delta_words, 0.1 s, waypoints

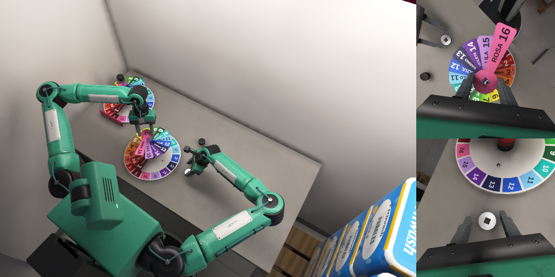R -105 1317 660, -53 84 6, 9 -1 100, 58. L -294 1138 753, 1 97 -26, -100 0 -3, 48. Base. Camera 1371, 0 84 54, 100 1 0

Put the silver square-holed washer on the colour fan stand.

R down 1 near 1 tipaway 0 L left 8 down 4 away 6 tipaway 0 close 7 B500499500
